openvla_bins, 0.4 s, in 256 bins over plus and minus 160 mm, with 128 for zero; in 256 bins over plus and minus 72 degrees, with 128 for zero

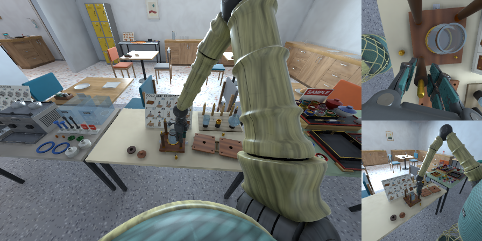R 2 117 832, 1 76 66, 42 -60 68, 34. Base. Head -27 41. Camera 772, 0 -76 -65

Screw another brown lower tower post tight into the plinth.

127 129 128 126 63 72 77 128 128 128 128 128
